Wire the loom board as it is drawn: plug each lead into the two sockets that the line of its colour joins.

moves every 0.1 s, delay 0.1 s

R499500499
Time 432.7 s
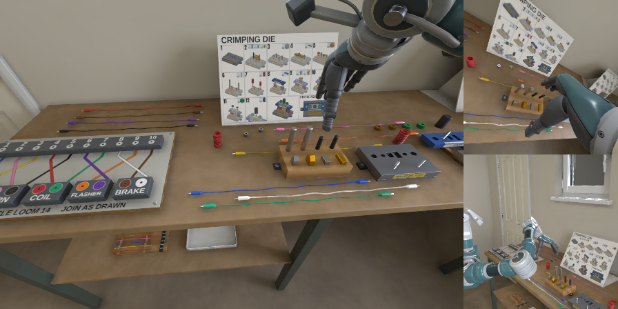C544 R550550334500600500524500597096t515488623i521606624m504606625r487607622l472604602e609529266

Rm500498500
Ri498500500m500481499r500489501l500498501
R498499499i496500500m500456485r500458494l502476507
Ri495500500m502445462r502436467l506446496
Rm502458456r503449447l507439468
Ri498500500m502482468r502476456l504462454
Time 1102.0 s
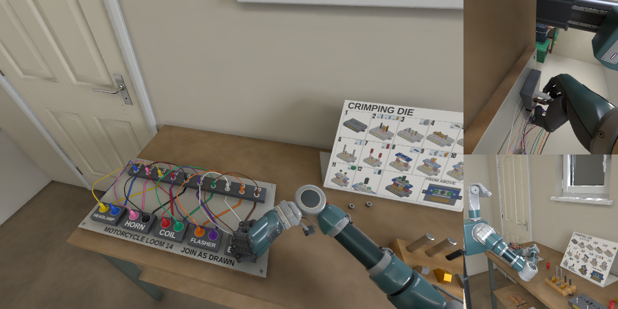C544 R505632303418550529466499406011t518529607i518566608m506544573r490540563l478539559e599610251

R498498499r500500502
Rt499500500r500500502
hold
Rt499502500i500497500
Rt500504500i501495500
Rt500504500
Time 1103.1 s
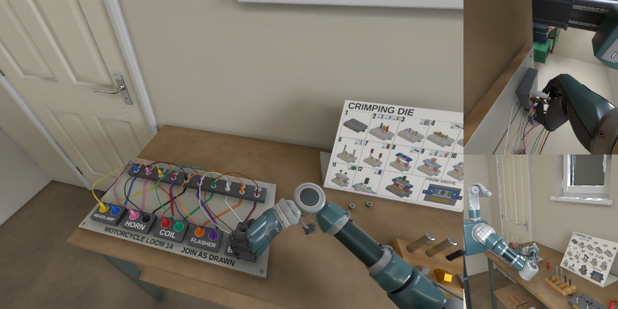C544 R504631303419551529467500406001t517535606i518557608m506544574r490540566l478539560e599610251

Rt502515491i503485490m500500497r500500497l501500497
Rt504524483i506477481
Rt504525481i506477480m500500497r500500497
Rt504527481i506475479m500500497r500500497l501500497
Rm500500497
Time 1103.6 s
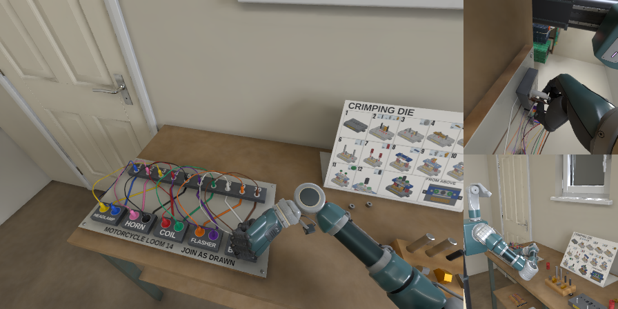C544 R504631303419551529467500406000t518537605i519555607m506544571r490540563l479539557e599610251

Rm500500497r500500497
Rm500500497r500500497l500500498
hold
Ri507474478m500500497r500501497l500501498
hold
hold
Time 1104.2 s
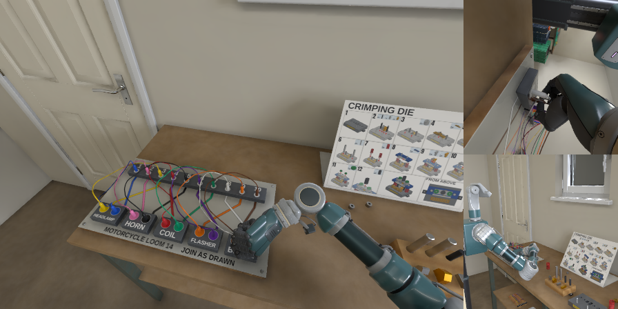C544 R504631303419551529467500406000t517537606i519556608m506544565r491540558l479540553e599610251

Rm500501498r499501499l500501499
hold
R498501500
Rr500501499l500501499
hold
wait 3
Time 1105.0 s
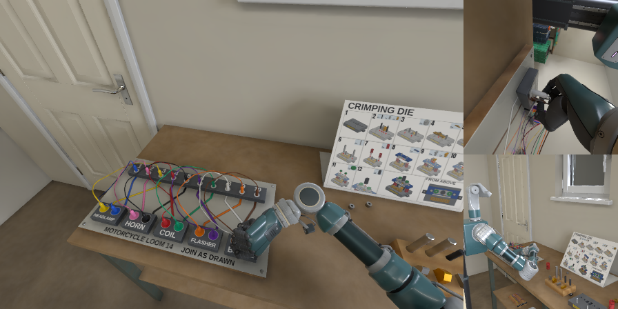C544 R504631303419552529467500406000t517538606i519556608m506545563r490542556l478542551e598610252

hold
R498500499
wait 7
R499501500
R499502500
R499503500
R499505500
R500506500499500500500
R500508501
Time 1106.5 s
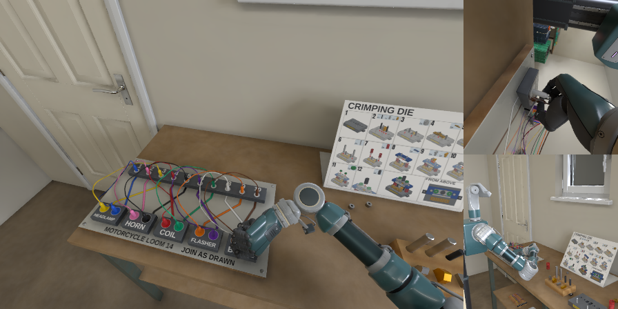C544 R504631304419551528467500406000t517538606i519556608m506545563r490542556l478542551e598610252

R500509501498500500500
R501510501
R501510501
R500510500
hold
